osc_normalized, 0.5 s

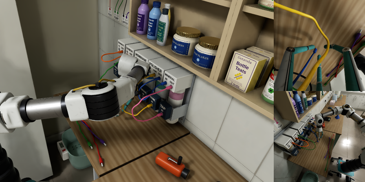R 600 -133 70, -5 14 -99, -99 13 6, 40, tips 0 -27 200, 23 13 200, -23 13 200. Base. Camera 126 -899 780, 51 67 -54, 82 -57 8

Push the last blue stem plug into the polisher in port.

[0.009, 0.010, -0.017, 0.000, 0.000, 0.000, 0.55, 0.000, 0.011, 0.001, 0.000, 0.000, 0.000, 0.000, 0.000, 0.000, 0.000, 0.000, 0.000]
